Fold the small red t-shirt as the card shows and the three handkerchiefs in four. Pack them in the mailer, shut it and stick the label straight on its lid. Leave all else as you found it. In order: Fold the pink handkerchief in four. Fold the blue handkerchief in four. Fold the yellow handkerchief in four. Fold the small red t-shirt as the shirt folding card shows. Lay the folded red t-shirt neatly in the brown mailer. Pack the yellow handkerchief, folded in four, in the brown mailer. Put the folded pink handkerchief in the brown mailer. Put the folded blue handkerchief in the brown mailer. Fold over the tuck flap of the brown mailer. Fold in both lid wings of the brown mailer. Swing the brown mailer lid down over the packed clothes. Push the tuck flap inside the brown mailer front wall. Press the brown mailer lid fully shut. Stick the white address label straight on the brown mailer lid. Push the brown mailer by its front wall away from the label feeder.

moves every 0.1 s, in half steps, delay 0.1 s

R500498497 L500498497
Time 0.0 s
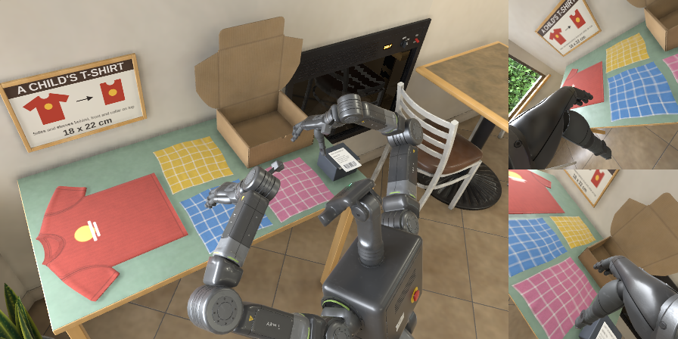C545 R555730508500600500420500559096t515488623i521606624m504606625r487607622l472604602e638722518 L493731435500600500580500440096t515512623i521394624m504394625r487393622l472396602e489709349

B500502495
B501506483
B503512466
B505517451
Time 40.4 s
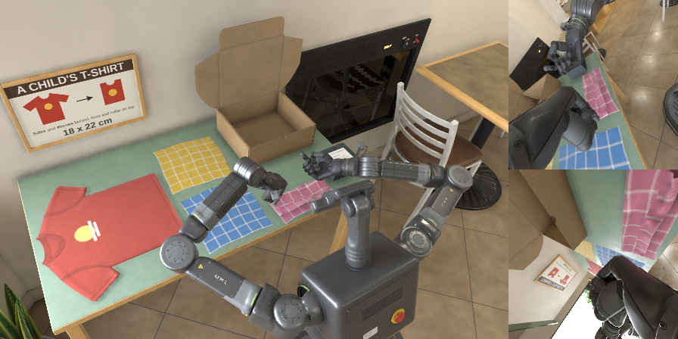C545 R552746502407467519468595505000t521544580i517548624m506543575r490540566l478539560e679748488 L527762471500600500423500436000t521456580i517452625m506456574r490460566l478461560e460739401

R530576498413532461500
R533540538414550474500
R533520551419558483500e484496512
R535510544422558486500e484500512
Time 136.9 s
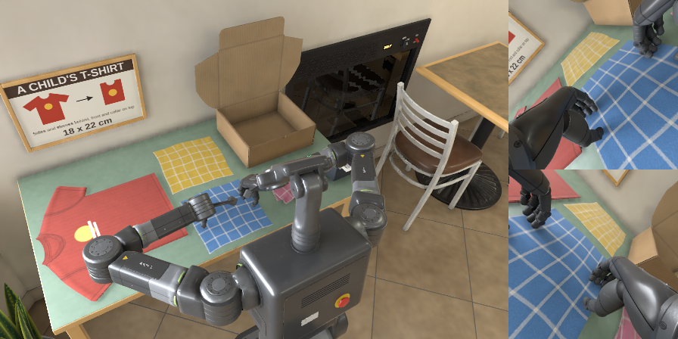C545 R506786492500600500434500575029t515524624i521569625m505568625r488568621l472570609e597727501 L466786468500600500533500406029t515476624i521432625m504431625r487432622l473430609e414733392

Rt500504500i500495500m499496500r500495500l500495500 Lt500496500i500504500m500504500r500505500l500505500
Ri500495500m499496500r500495500l500495500 Lt501496500i500504500m500504500r500505500l500505500
Rt500504500i500495500m500496500r500495500l500494500 L500502497t501496500i500504500m500504500r500505500l500505500
Rt500504500i500495500m500495500r500495500l500494500 Lt500496500i500504500m500504500r500505500l500505500
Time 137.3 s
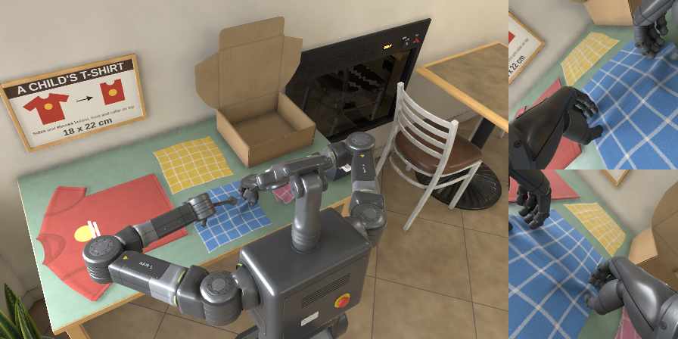C545 R506786492500600500434500575021t515527624i521563625m504564625r488562621l472564609e597727501 L466786468500600500533500406021t515472624i521436625m504436625r487438622l472436609e414733392

Rt500504500i500495500m500495500r500495500l500494500 Lt500496500i500504500m500504500r500505500l500505500
Rt500504500i500495500m500495500r500495500l500494500 Lt500496500i500505500m500504500r500505500l500505500
Rt500504500i500494500m500495500r500495500l501494500 Lt500495500i500505500m500504500r500506500l500505500
Rt500504500i500494500m500495500r500495500l501494500 Lt500495500i500506500m500505500r500506500l500505500
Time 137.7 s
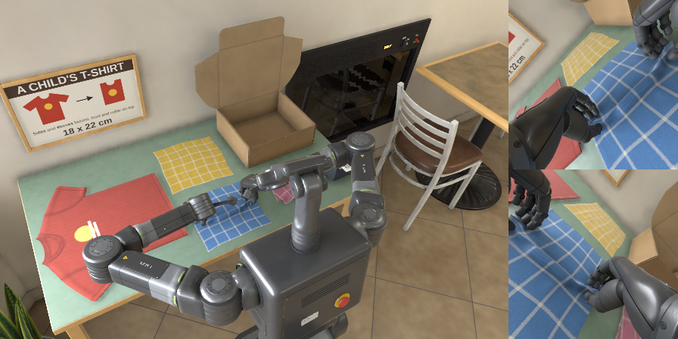C545 R506786492499600500434500575011t515532624i521558626m504557625r487556622l472556609e597727501 L466786468500600500533500406013t515469625i521439626m504441625r487444622l472442609e414733392

Rt500504500i500494500m500495500r500495500l500494500 Lt500494500i500506500m500505500r500506500l500505500
Rt500505500i499493499m500495500r500495500l500495500 Lt500494499i500507499m500505500r500506500l500505500
Rt500506500i499493499m500494500r500495500 Lt500493499i500508499m500505500r500505500l501505500
Rt500505500i500494499m500499500r500496500 Lt500495500i500507499m500505500
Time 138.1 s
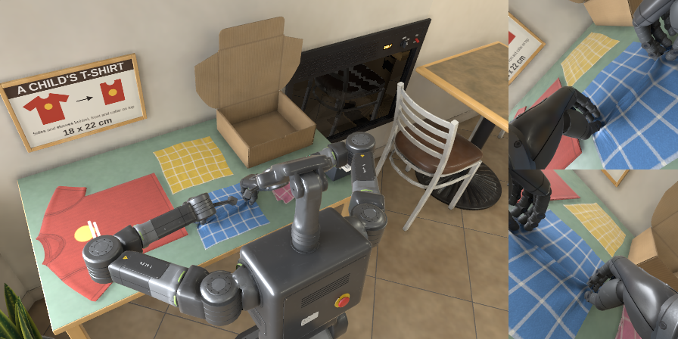C545 R506786492499600500434500575004t515534625i521551626m504553626r487550622l472549610e597727501 L466786468500600500533500406001t515462624i522446626m504447625r487452622l472449609e414733392

Rt501514496i499493498m501495498 L500504497t500496500i499506499m500505500
Rt502525490i499488495m501492496 Lt500495500i499506499m500505500l500501500
Rt503533485i498484493m501489495 Lt499494500
R502502499 Lt499493500
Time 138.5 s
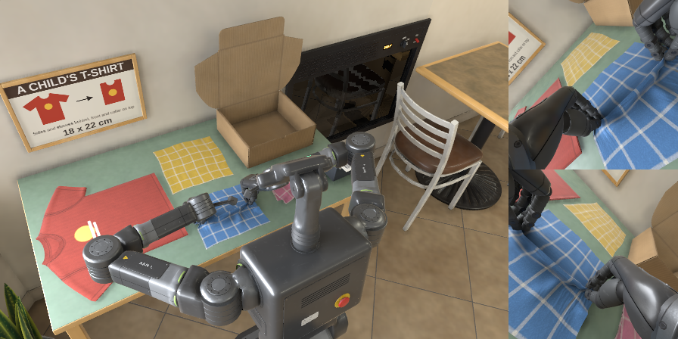C545 R506786492500600500434500575000t516536625i522549625m504551625r487547622l472549610e597727501 L466786468500600501533500406000t516460625i521451625m503451626r487453622l473451609e414733392

Li500501500
Rt503531486 L499504496t501486495i499508497m501505498
Lt502474490i498514494m501508496
R503504500 Lt503467484i498519491m501510494
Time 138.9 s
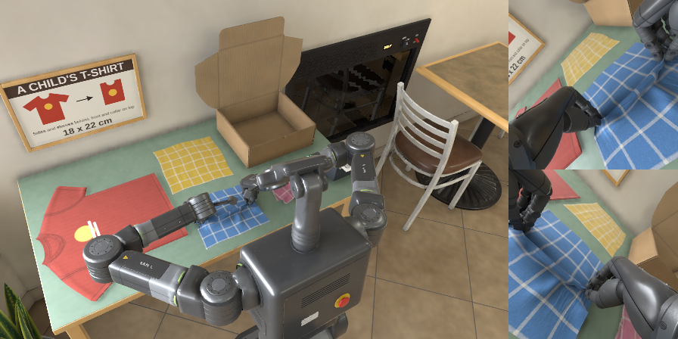C545 R506786492500600500434500575000t515536625i521549625m504551625r487547622l472549610e597727501 L466786468500600500533500406000t515458626i520450626m504451626r487453622l472451609e414732392

hold
Lt504468485
R503502500 Lt504470486i499520491
hold
R503504500
hold
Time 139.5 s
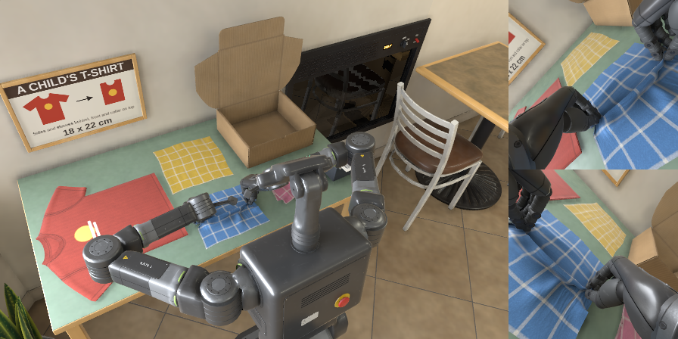C545 R506786492499600500434500575000t515536625i521549625m504551625r487547622l472549610e597727501 L466786468500600500533500406000t514453624i522448626m502454625r487453622l472451609e414733392

hold
R502496499 L500494497
R502486496 L500484497
R500476494502500499500 L503476497
R500470494 L505472496
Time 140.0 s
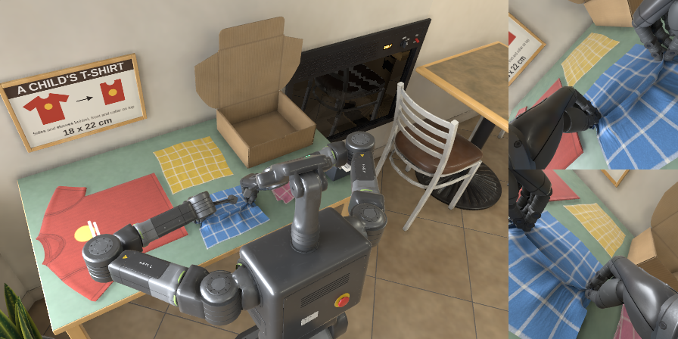C545 R506784492500600500434500575000t515537625i521549625m504550625r487547622l472549610e597726501 L466783468500600500533500406000t514453624i522448626m503454625r487453622l472451609e414731392

R502468493499500498500 L505468496
R503466492 L505464496497500500500
R503462492497500497500 L506462495496500498500m502506497
R506460492497500497500 L506460492496500498500
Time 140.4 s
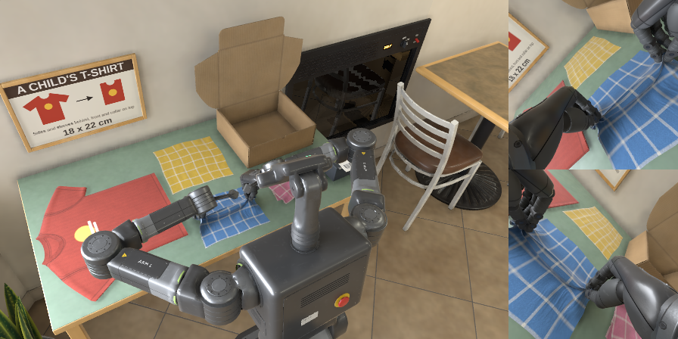C545 R506777490501600499434502575000t515537625i521549625m504550625r487547622l472549610e596723501 L467776467501600498534498406000t513452624i522449626m503456623r487453622l472451609e414728393

R505458490496500498500e502472499 L506458489496500498500
R506458489495500497500 L508458488496500498500
R507458486495500497500 L508458488495500497500e501472502
R508460485 L509460486495500497500e501472502
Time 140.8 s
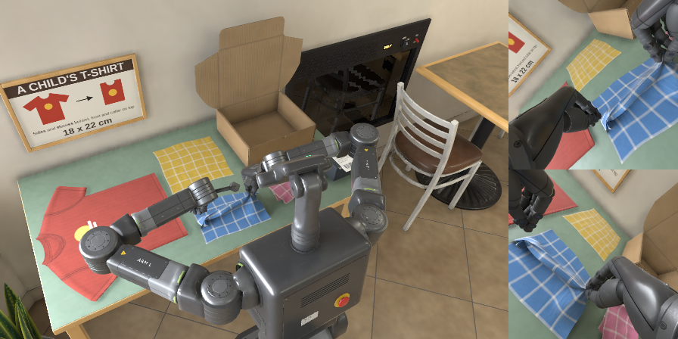C545 R508768488503600495434506575000t515537625i521549625m504550625r487547622l472549610e597717501 L468768464502600495534494406000t514450623i523449626m504456624r487453622l472451609e414723393

R510462484496500495500 L509462486496498498500t501506501i498501499m500494501r500496500l500496500
R510464484495500497500 L511464485495500497500
R508466482495500497500 L510468484495500497500t501506501
R510468484495500497500 L510470484495500497500t501499499i499507498m500496502
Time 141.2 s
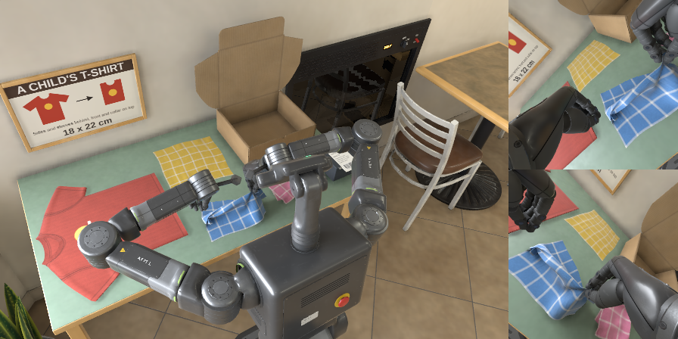C545 R510761485506600492434510575000t515537625i521549625m504550625r487547622l472549610e597713500 L470760462505600492534491406000t515452623i522446626m504455623r487450622l472447609e414718393

R510472484 L511472482t500499499i500506498m499496502
R510476484496500498500 L510474484496500498500t500503500i500505499m499495503
R510478484496500498500 L508478485496500498500i500504499
R507482486497500497500 L508484488
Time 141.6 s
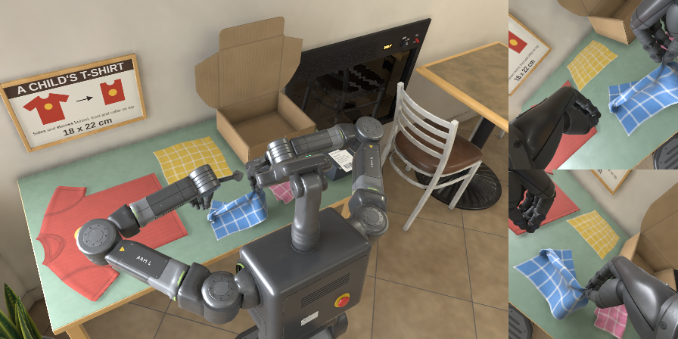C545 R511756481507599489434513574000t515537625i521549625m504550625r487547622l472549610e597710500 L472755458506599488534487407000t515453622i523446627m504455623r487449622l472447609e414715393

R503490492 L506490492499500498500i499503499m499495503
R502496496
R502498499 Lt499503500m498494503
Li500501500
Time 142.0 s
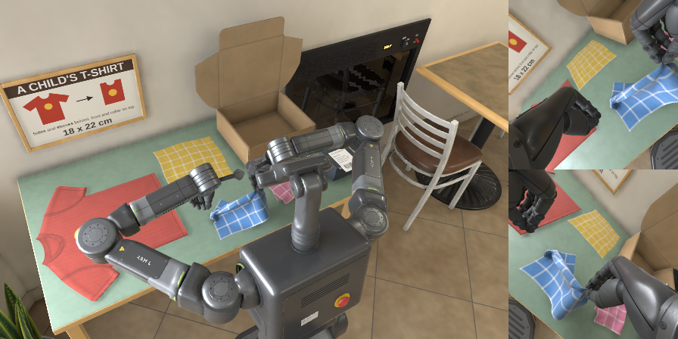C545 R512754480508599489434514574000t515537625i521549625m504550625r487547622l472549610e597709500 L473754457507599488534486407000t515454622i522448626m504455623r487449622l472447609e414715393

L500498497
Lt500500499i500501500
Lm500499500
hold
Li500501500
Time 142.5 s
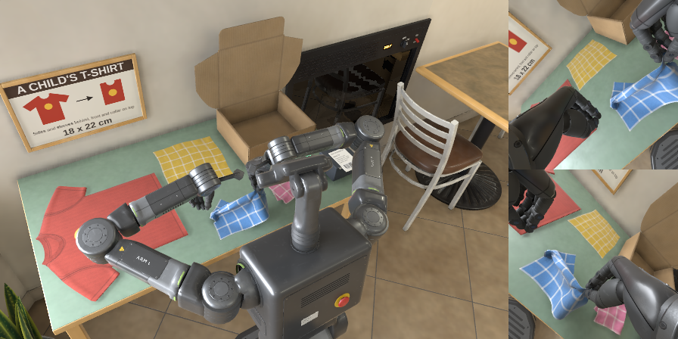C545 R512754481508599489434514574000t515537625i521549625m504550625r487547622l472549610e597709500 L473754457507599488534486407000t513456622i522448626m502449626r487449622l472447609e414715393

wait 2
L503504503501502502500t501499500m500501500
L504510507504504502500t501501501i500498501m500499500r500498500l500499500
L504514510507506502500t501509501i500492501m500493500r500493500l500492500
L505516512508508503500t500507501i500495500m500495500r500495500l500495500
L506520513508508503500t500511501i500491500m500491500r500492500l499492500
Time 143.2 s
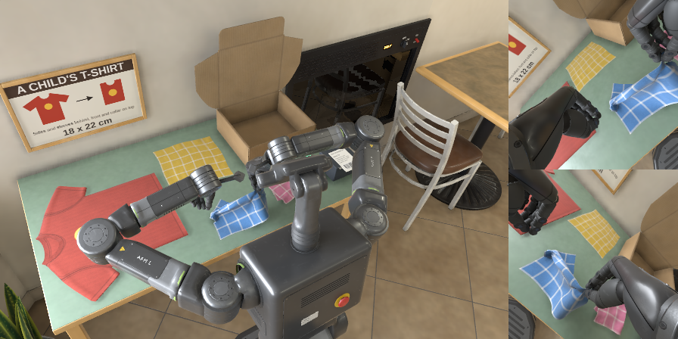C545 R512754481508599489434514574000t515537625i521549625m504550625r487547622l472549610e597709500 L473757459505599491531490405000t514461623i522446627m502446626r487445622l472443609e414717394

L507522515510508505500t500503501i500493501m501498500r500498500l500498500
L507524515510510505500t501506501i499494499m501493500r500493500l500494500
L512526516510510505500t501501501m501498500r500498500l501498500
L513528518508508503500t501506500i500493499m501493500r500493500l500493500e505512512
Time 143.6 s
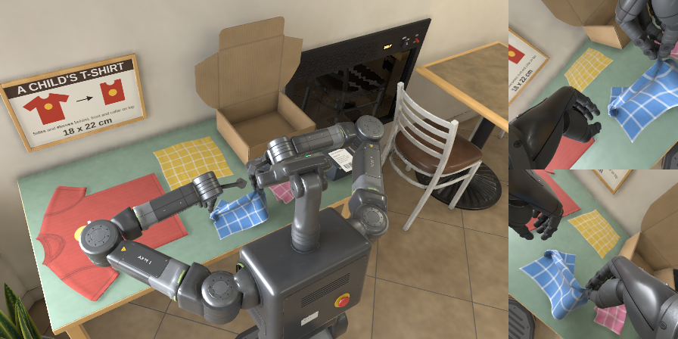C545 R512754481508599489434514574000t515537625i521549625m504550625r487547622l472549610e597709500 L474762463501600497524497403014t514468624i522439627m503439626r487439622l472437609e415721395

L516530521504506502500t500510500i500488499m500490500r500491500l501490500
L515528524503504500500t500511500i500489499m500489500r500488500l501490500
L518528524l500492500
L517530520500502500500
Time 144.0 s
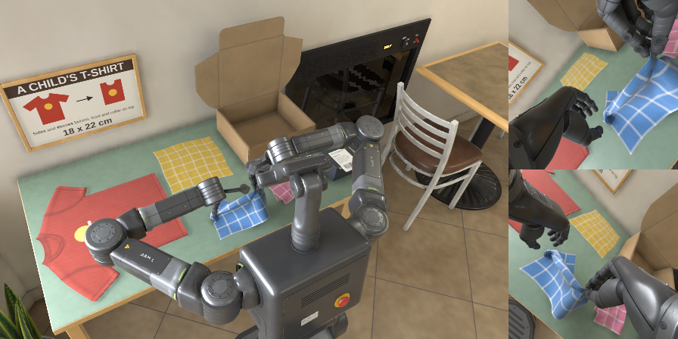C545 R512754481508599489434514574000t515537625i521549625m504550625r487547622l472549610e597709500 L477769468500600500520500402035t515478624i521428625m503428626r487428622l473426609e417724400

L513530515500504500500
L509530511
L507530505
L504528502
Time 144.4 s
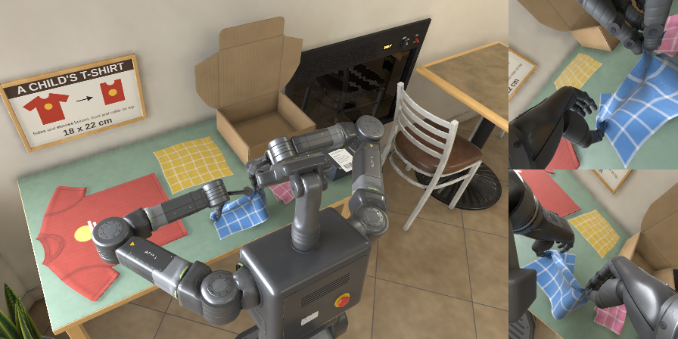C545 R512754481508599489434514574000t515537625i521549625m504550625r487547622l472549610e597709500 L480776472500600500518500402039t515480624i521426625m503426626r487425622l472424609e419728403

L503526500
L502524499
L502520499
L502510499
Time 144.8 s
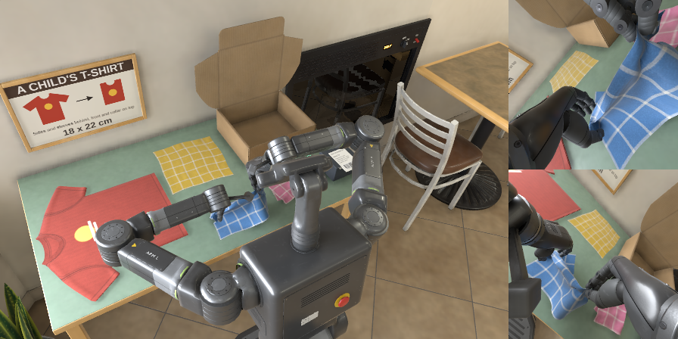C545 R512754481508599489434514574000t515537625i521549625m504550625r487547622l472549610e597709500 L480782472500600500518500402039t515480624i521426625m503426626r487425622l472424609e419732403

hold
hold
hold
L499498498t500494500i500504500m501506500r500506500l500504500
hold
